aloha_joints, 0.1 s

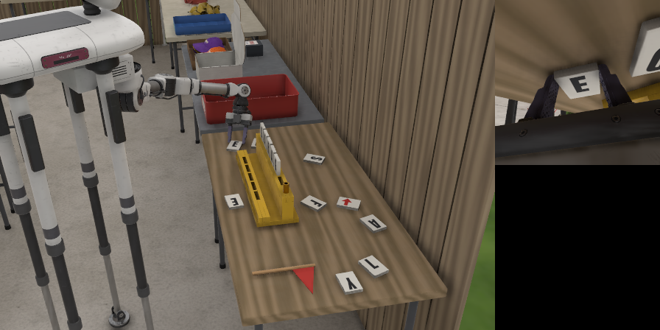R joints -43 75 98 61 74 94 -55, 767 55 17, -41 -30 -86, 60 -80 0, 55. Torso joints 677. Base. Camera -513 -1605 1120, 54 67 -51, 77 -64 -2
[-0.747, 1.313, 1.704, 1.064, 1.300, 1.634, -0.956, 0.50, 0.677, 0.000, 0.000, 0.000]

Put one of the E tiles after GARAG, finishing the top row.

[-0.765, 1.345, 1.691, 1.117, 1.281, 1.658, -0.987, 0.41, 0.677, 0.000, 0.000, 0.000]
